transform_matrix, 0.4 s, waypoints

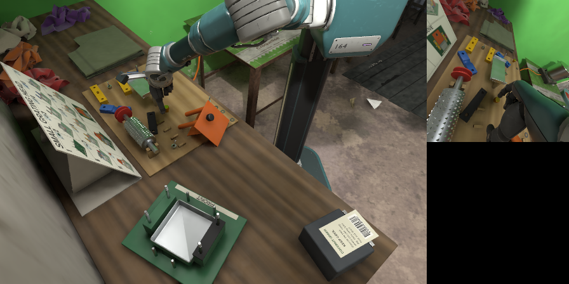R 115 -566 897, 11 2 -99, -97 -24 -11, 43, tips 15 8 119, 15 89 126, 6 43 74, -10 40 66, -22 39 59. Base. Camera 838 -437 1556, -64 4 -77, 8 100 -2
matrix: 0.238 -0.965 0.107 0.115 -0.971 -0.236 0.023 -0.566 0.003 -0.110 -0.994 0.897; gripper: 0.043; thumb: 0.015 0.008 0.119; index: 0.015 0.089 0.126; middle: 0.006 0.043 0.074; ring: -0.010 0.040 0.066; little: -0.022 0.039 0.059
base: 0.000 0.000 0.000

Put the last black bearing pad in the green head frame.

matrix: -0.284 -0.956 0.069 0.104 -0.959 0.283 -0.026 -0.591 0.005 -0.074 -0.997 0.904; gripper: 0.027; thumb: 0.016 0.019 0.106; index: 0.016 0.075 0.107; ring: -0.010 0.040 0.065; little: -0.021 0.039 0.059
